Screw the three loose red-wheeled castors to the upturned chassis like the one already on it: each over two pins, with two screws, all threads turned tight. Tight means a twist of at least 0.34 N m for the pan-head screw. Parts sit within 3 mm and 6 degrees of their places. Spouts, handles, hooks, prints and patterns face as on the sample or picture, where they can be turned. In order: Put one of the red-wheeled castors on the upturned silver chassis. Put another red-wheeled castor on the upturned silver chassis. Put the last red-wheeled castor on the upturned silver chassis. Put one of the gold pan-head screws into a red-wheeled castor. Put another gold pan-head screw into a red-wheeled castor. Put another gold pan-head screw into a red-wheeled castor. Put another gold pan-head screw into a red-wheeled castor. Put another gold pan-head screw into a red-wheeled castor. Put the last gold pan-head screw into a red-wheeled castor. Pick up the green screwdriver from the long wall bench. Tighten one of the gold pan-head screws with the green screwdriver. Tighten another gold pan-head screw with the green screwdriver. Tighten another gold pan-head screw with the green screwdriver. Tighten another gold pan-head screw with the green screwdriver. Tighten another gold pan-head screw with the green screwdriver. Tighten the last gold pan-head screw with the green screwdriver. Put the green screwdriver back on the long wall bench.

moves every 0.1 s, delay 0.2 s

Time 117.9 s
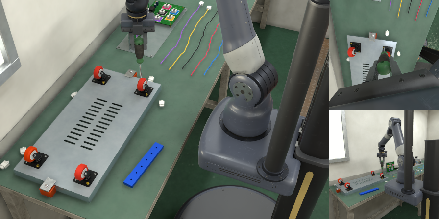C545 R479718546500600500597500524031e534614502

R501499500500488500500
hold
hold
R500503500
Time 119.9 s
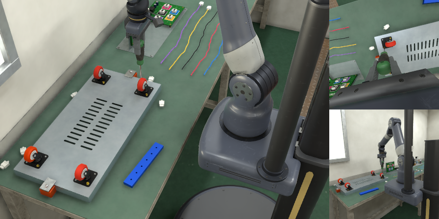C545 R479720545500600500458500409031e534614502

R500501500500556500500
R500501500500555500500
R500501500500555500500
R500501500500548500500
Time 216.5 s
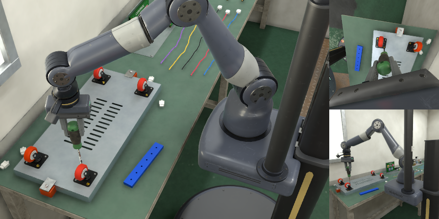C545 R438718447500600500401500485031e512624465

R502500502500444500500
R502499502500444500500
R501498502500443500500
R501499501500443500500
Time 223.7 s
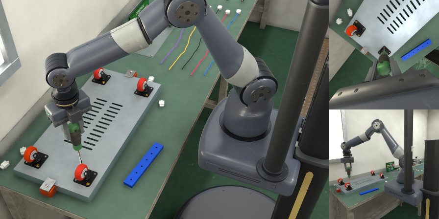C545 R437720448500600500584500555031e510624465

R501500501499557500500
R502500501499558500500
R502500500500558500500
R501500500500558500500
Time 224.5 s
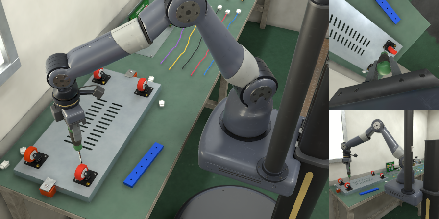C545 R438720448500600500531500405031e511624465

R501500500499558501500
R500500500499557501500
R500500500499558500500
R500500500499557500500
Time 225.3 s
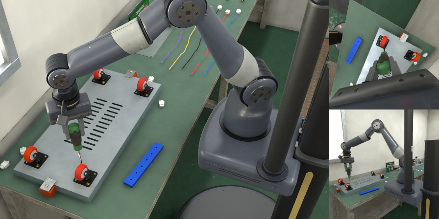C545 R438720447500600501403500475031e511624465

R500500501500557500500
R500500501500553501500
R501500501500534501500
hold
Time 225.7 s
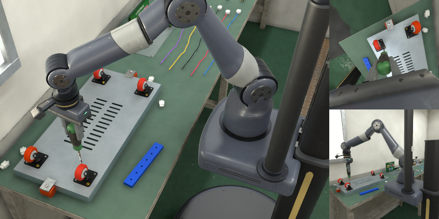C545 R437720447500600500419500558031e510625465

hold
R501500501500500500500
hold
R501499501500499500500
R501496501500495500500
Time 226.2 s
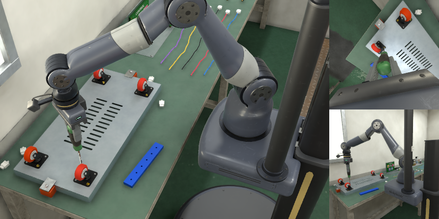C545 R437720447500600500440500580031e511624465

R501493501500488500500
R501494501500472500500
R502497500500456500500
R502498500500449500500
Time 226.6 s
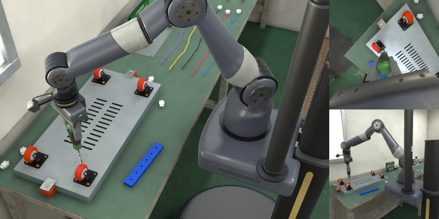C545 R437718447500600501429500571031e511624465

R502498501500448500500
R502499501500449500500
R502499501500449500500
R501499501500449500500
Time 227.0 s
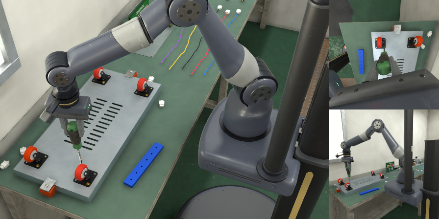C545 R438718447500600501400500493031e511624465

R501499501500449500500
R502499501500448500500
R502499502500448500500
R501499502500448500500
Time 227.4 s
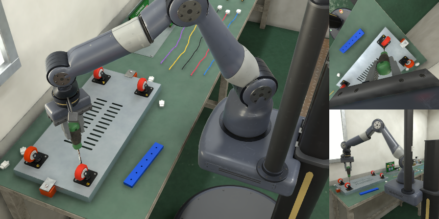C545 R438718447500600500434500425031e512624465

R501499501500448500500
R501499501500448500500
R501499501501448500500
R501499501501448500500
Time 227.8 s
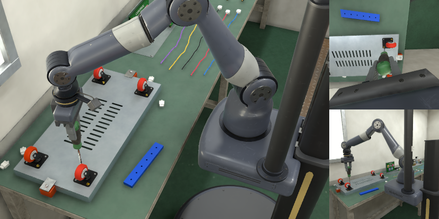C545 R438718448500600500506500400031e512623465

R501499501500451500500
R501499502500470500500
R501499501500490500500
R501499500500498500500
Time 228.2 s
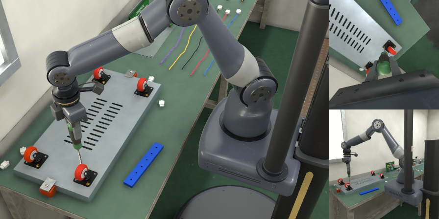C545 R438718448500600500565500424031e512624466

hold
hold
R501502501
R501505501500503500500
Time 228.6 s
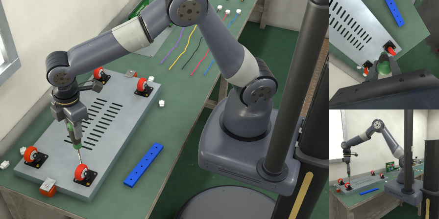C545 R438718448500600500567500425031e511624465

R502504501500516500500
R502501501500530501500
R501500500499532501500
R501500500499528500500
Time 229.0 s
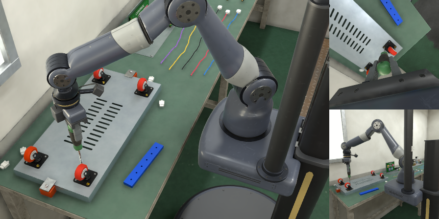C545 R438720448500600501553500415031e511624465

R501500500499525500500
R501500500499525500500
R501500500499525500500
R501500500499525500500
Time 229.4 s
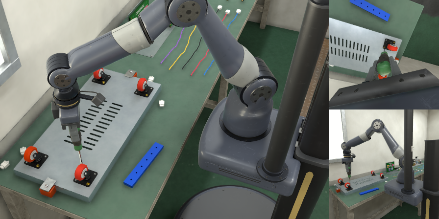C545 R438720448500600500508500400031e511624465

R501500500500525501500
R501500500500525501500
R501500501499525500500
R500500501499525500500
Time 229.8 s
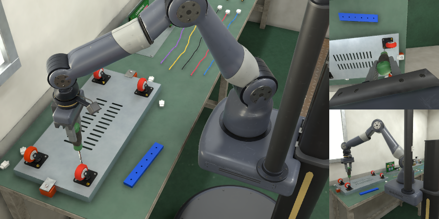C545 R438720447500600501471501404031e511624465

R501500500499525500500
R501500500500525501500
R501500500500526501500
R500500501499525500500
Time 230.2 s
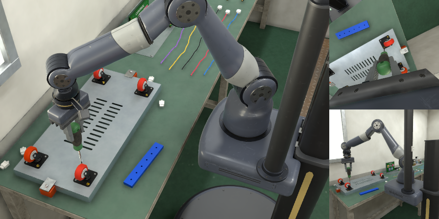C545 R438720447500600500441500419031e511624465

R500500501499525500500
R501500500500525501500
R501500500500525501500
R501500501499525501500
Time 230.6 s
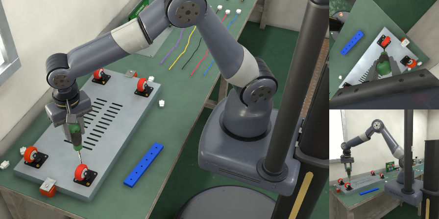C545 R438720447500600500415500448031e511624465

R500500501499526500500
R500500500500525500500
R501499501500497500500
hold
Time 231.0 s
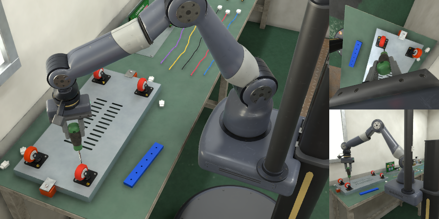C545 R438720447500600501402500482031e511624465

hold
hold
hold
R498492504500492500500
R496485511500483500500
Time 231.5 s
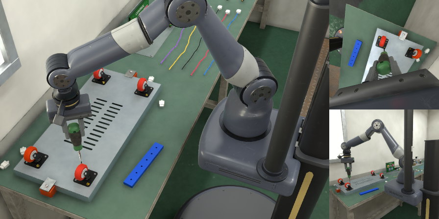C545 R438720447500600500403500475031e511624465

R499487527500470501500
R503494541500458501500
R505497550500453500500
R506498552501451499500
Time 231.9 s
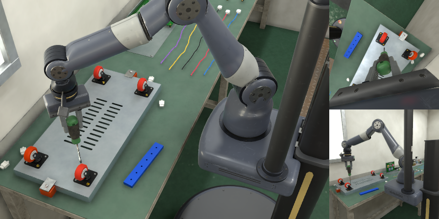C545 R436716453500600500413500451031e512623468

R506498552501450500500
R506499552500450500500
R506498552500449500500
R505498551501451500500
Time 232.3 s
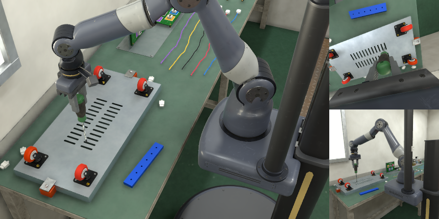C545 R438715474500600500467500406031e514621477

R505498552501450500500
R506498552501450500500
R506498552501450500500
R506498551500450500500
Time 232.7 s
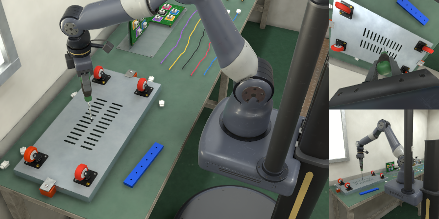C545 R440715497500600500540500408031e515621486

R505499550500450500500
R505499550501450500500
R505498551501449501500
R505498550500450501500
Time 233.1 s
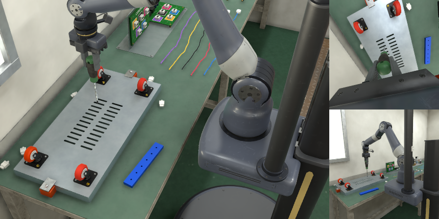C545 R442715519500600499592499460031e515622495

R505498549500452500500
R505500545501455500500
R500505529501465500500
R496509515501476500500
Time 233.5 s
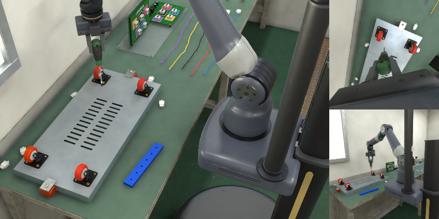C545 R444714544500600499591500541031e513627507

R496506505500488500500
R499501501
hold
hold
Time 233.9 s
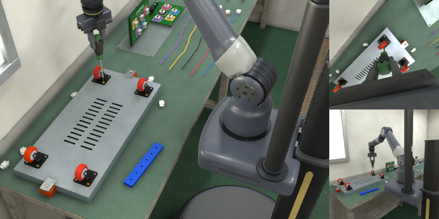C545 R443717550500600500575500566031e511630510

hold
hold
R501499499
R502499498
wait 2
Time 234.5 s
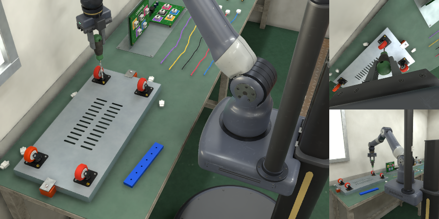C545 R443717550500600500575500566031e511630510

hold
R501504500
R501507501500504501500
R502505501500524501500
R501501500500546501500
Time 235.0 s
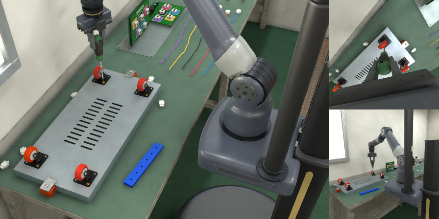C545 R443718550500600500575500566031e510631510

R501501500500556500500
R501502500500558500500
R502501500500559501500
R502501499500559501500
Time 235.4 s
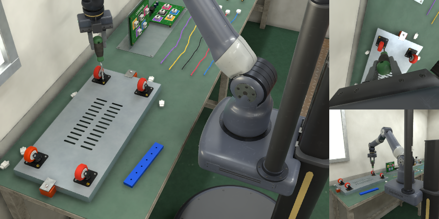C545 R443719550500600500599500516031e510631510

R501501499500559500500
R501501500500558500500
R501501500499558501500
R501501500500558501500
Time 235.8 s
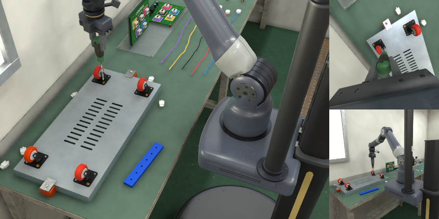C545 R443719550500600500574500433031e511630510

R501501499500559500500
R501501499500557501500
R501501499500557501500
R500501499500557501500
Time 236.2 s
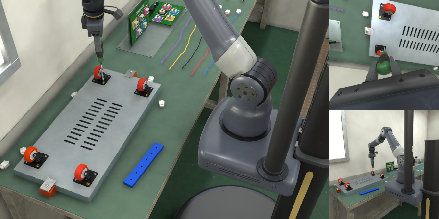C545 R443719550500600500495500400031e511630510

R500501500500558500500
R500501500500558501500
R500501500500558501500
R500501500500558501500
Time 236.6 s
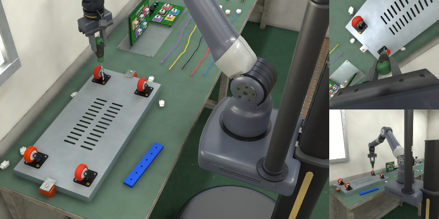C545 R443719549500600500420500439031e511630510

R500501500500558501500
R500501500500559501500
R500501500500557501500
R500501500500555501500
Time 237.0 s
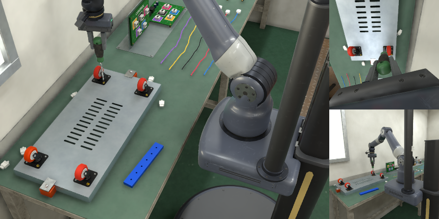C545 R443719549500600500403500523031e511630510

R500501500500535500500
hold
hold
hold
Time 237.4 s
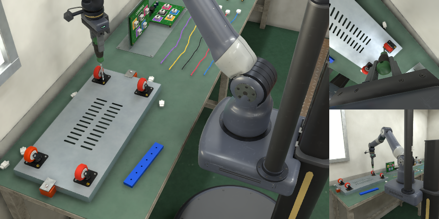C545 R443719549500600500442500582031e510631510

R501497500500495501500
R501494500500487501500
R501494500500469500500
R502497499501452500500
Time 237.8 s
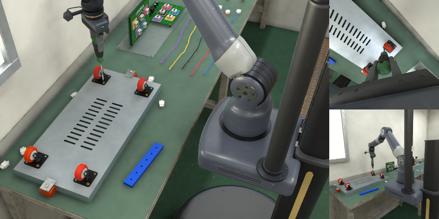C545 R443719549500600500439500579031e511630510

R502499499500446500500
R502498500500445500500
R501499500500443500500
R502499500500443500500
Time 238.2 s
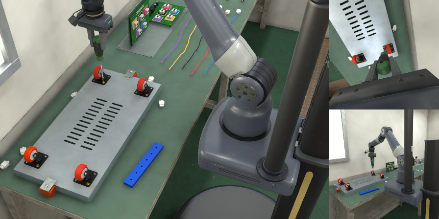C545 R443718549500600500402500521031e511630509

R502499500500443500500
R502499500500445500500
R501499500500443500500
R501499501500443500500
